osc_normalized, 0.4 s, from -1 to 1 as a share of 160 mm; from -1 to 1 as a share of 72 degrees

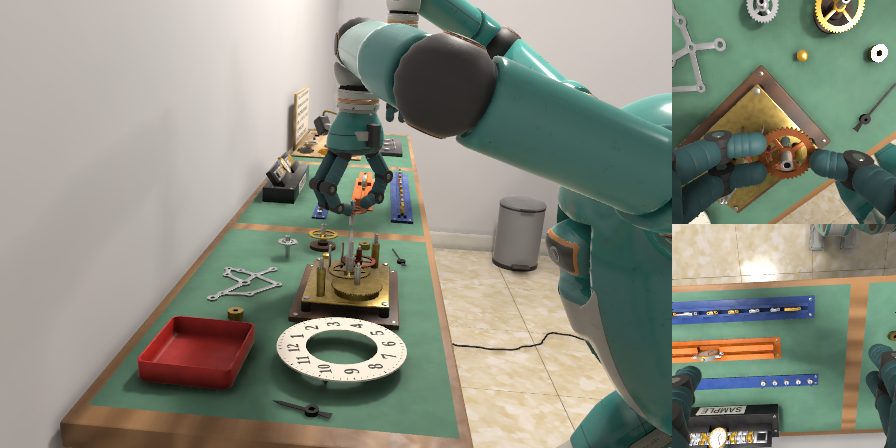R 416 -338 213, 0 0 -100, 0 100 0, 126, tips 0 -75 146, 12 74 147, -12 74 147. L 477 22 103, 0 -1 -100, -71 -70 1, 29, tips 0 26 130, 12 -20 130, -12 -19 130. Base. Camera 445 903 355, 6 -95 -30, -100 -8 5

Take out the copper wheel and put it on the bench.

[0.000, 0.000, 0.000, 0.000, 0.000, 0.000, -1.00, 0.000, 0.000, 0.000, 0.000, 0.000, 0.000, 0.000, 0.000, 0.000, -0.150, -0.397, -0.311, 0.005, -0.007, -0.173, 0.77, 0.000, 0.000, 0.000, 0.000, 0.000, 0.000, 0.000, 0.000, 0.000, 0.000, 0.000, 0.000]
